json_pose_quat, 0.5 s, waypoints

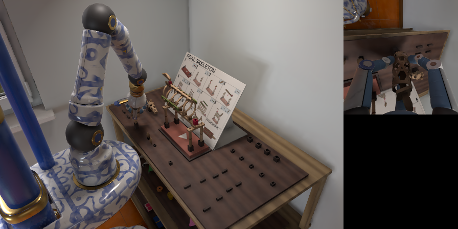R 377 261 112, 5 37 -93, 61 72 32, 34, tips 0 -24 146, 23 13 146, -22 13 146. Base. Camera -118 -703 833, 48 66 -57, 78 -62 -6
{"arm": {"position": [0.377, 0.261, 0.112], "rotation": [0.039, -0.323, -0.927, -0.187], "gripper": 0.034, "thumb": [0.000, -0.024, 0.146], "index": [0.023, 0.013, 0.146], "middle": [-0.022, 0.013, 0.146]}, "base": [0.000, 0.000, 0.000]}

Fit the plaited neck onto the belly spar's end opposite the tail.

{"arm": {"position": [0.377, 0.261, 0.120], "gripper": 0.018, "thumb": [0.000, -0.013, 0.142], "index": [0.010, 0.005, 0.141], "middle": [-0.010, 0.006, 0.141]}}
